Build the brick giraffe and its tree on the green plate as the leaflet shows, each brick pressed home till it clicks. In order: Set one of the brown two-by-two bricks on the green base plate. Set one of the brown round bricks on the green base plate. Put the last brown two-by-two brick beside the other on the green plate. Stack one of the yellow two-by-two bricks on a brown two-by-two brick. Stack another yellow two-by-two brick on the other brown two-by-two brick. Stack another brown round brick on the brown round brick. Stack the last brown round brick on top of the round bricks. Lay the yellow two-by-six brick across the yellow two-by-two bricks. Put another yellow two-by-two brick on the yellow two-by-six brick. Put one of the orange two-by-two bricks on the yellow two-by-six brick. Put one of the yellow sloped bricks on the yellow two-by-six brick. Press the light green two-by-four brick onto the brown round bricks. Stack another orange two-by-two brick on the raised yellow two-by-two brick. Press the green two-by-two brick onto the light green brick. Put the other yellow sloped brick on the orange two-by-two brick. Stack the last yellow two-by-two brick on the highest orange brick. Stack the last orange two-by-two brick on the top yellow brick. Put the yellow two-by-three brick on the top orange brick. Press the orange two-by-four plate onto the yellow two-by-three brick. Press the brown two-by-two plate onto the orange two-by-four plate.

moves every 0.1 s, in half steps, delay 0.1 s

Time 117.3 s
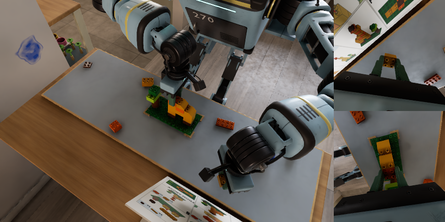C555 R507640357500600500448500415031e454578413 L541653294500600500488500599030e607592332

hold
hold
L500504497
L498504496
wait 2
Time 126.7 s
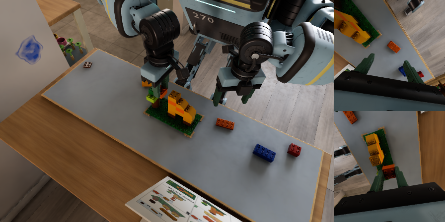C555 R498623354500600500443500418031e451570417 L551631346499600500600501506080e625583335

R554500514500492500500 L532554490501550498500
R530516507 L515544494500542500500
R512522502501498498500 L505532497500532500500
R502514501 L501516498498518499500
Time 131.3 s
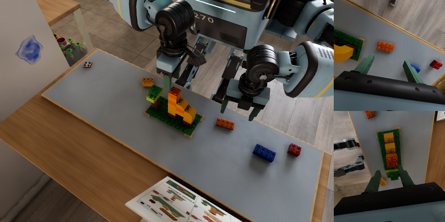C555 R503623364500600499457499410049e451568418 L557643345500600500594500466080e634590337

R448522587501478498500
R450538586502478501500e437516565
R452552582502478501500e443524564
R454560576501478498500e449532564
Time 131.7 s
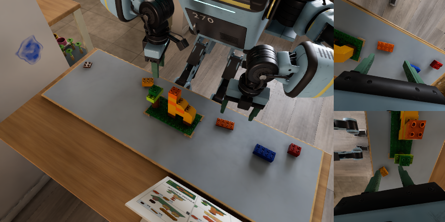C555 R491629382500600499473499404049e435571432 L557643345500600500594500466080e634590337

R461568564501478498500
R471572549500478500500
R482568534502476501500
R490558518502478501500
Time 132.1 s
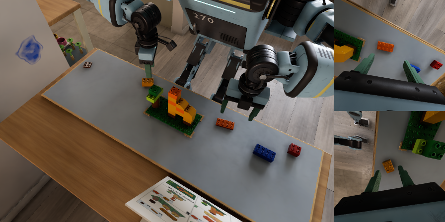C555 R484645395500600499490499401049e425579444 L557643345500600500594500466080e634590337

R496542507500484500500
R499530504500490500500
R499514502
R500504500500498500500
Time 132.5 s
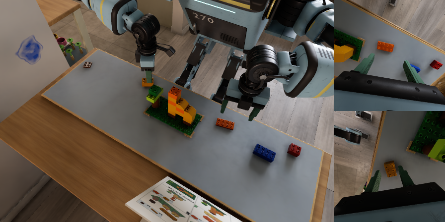C555 R483653397500600500501500400049e424585446 L557643344500600500594500466080e634590337

hold
hold
hold
R500512497
R500522494500498500500
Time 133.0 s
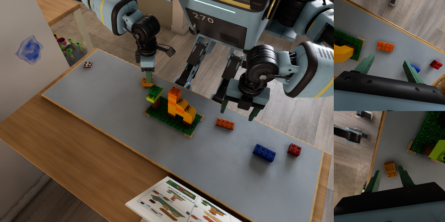C555 R483654397500600500501500400049e424586445 L557643345500600500594500466080e634590337

R500528497
R500528500e505508494
R500520500
R501512498
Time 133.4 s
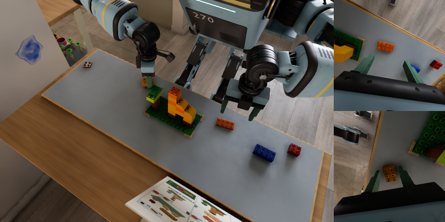C555 R483659396500600500502500400049e424588444 L557642344500600500594500466080e634589337

hold
R500502500
R500500500500500500460
R500500500500500500460
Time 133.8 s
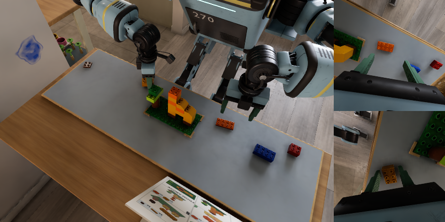C555 R483661396500600500502500400049e425589444 L557643345500600500594500466080e634589337

R500500500500500500460
R500500500500500500466
R500498500
R500488500
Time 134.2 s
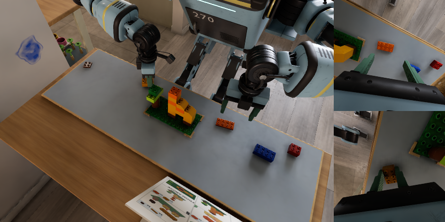C555 R483661396500600500502500400031e425589444 L557643345500600500594500466080e634589337

R500474500
R500460500
R498456499
R500472500
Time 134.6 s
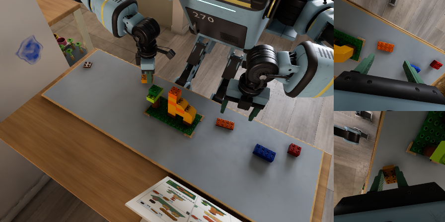C555 R483654396500600500502500400031e424586445 L557643345500600500594500466080e634589337

hold
R500498500
hold
R500498500
R501488498500508500500
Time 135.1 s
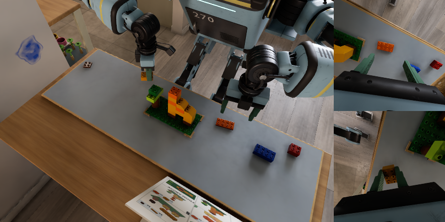C555 R483652396500600500502500400031e424584445 L557643344500600500594500466080e634589337

R501472496500516500500
R505458491500518500500
R511448483500518500500e513464485
R520440470500518500500
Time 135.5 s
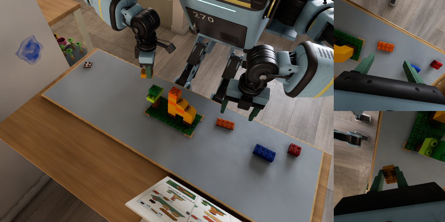C555 R483646395500600500493500400031e425582445 L557643345500600500594500466080e634589337

R528434458500518500500
R535436446500518500500
R540440437500518500500
R544446432500518500500
